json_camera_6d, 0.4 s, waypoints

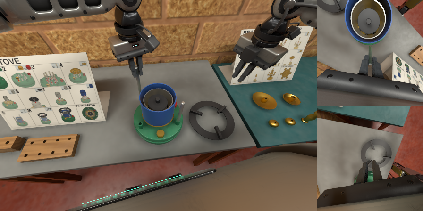R 281 -103 423, 0 56 83, 50 72 -49, 14. L -74 -115 416, -2 56 83, -86 41 -30, 11. Base. Head -14 55. Camera 521, 0 -57 -82
{"right": {"position": [0.281, -0.103, 0.423], "rotation": [0.869, -0.410, 0.279, 0.495, 0.717, -0.491], "gripper": 0.014}, "left": {"position": [-0.074, -0.115, 0.416], "rotation": [0.509, 0.716, -0.478, -0.861, 0.413, -0.297], "gripper": 0.011}, "base": [0.000, 0.000, 0.000], "head": [-0.242, 0.967]}

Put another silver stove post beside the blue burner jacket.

{"right": {"position": [0.281, -0.103, 0.423], "rotation": [0.865, -0.414, 0.283, 0.501, 0.713, -0.490], "gripper": 0.014}, "left": {"position": [-0.011, -0.125, 0.430], "rotation": [0.462, 0.738, -0.491, -0.887, 0.379, -0.264], "gripper": 0.006}, "base": [0.000, 0.000, 0.000], "head": [-0.242, 0.967]}
